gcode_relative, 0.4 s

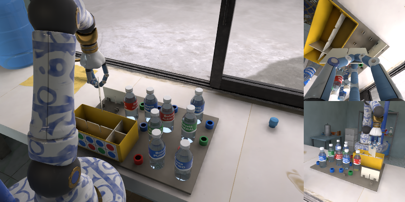R 402 308 210, 1 0 -100, 92 39 1, 0, tips 0 -7 146, 6 3 146, -9 5 147. Base. Camera -18 -388 748, 56 54 -63, 67 -74 -3

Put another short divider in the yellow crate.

G91 G1 X-24.6 Y-30.9 Z4.0 A0.3 B0.0 C-15.2 S0.0
M100 (middle) -0.4 -1.3 -0.2
